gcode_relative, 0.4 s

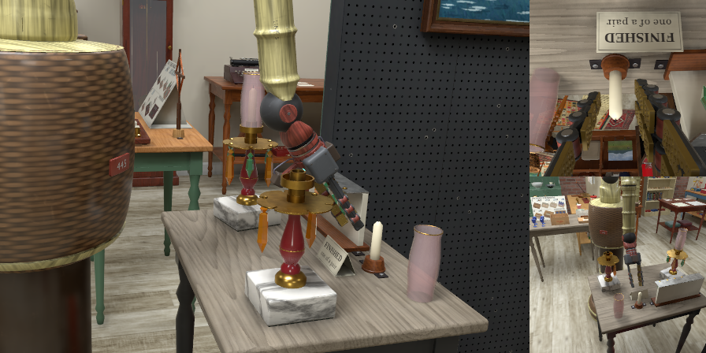R 549 338 122, 50 33 -80, -56 83 -1, 40. Base. Camera 683 -865 524, -25 93 -26, 96 27 6

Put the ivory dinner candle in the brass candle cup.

G91 G1 X7.8 Y2.6 Z-5.5 A0.2 B0.4 C-0.7 S39.5
